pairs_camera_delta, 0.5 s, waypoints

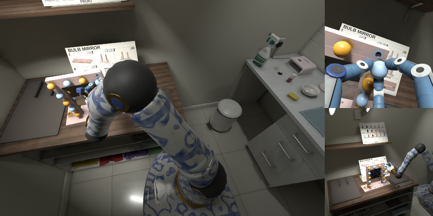R -294 -113 643, -24 -80 56, 95 -8 28, 23, tips 0 -18 146, 17 10 146, -19 10 146. Base. Head -10 55. Camera 755, 0 -57 -82

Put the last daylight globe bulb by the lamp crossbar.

position x=-4 y=-8 z=+2 rotation rx=+0.7 ry=-0.6 rz=-1.4 grip=-15 thumb thumb_x=+0 thumb_y=+10 thumb_z=-5 index index_x=-12 index_y=-7 index_z=-6 middle middle_x=+12 middle_y=-8 middle_z=-6 | base forward=+0 left=+0 turn_left=+0.0 | head pan=+0.1 tilt=+0.0
